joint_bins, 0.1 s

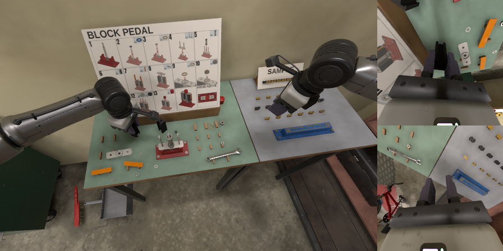R joints 97 66 -92 114 94 -83 7, 482 -318 203, 13 12 -98, 67 -74 0, 26. L joints 85 34 -95 95 85 -83 -56, 548 151 85, 0 0 -100, -89 47 0, 24. Torso joints 273. Base. Head -8 60. Camera 226 -10 605, 49 -7 -87, -14 -99 0

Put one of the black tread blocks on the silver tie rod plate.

128 128 128 128 128 128 128 70 134 125 128 131 133 125 139 49 128 128 128 128 128 128
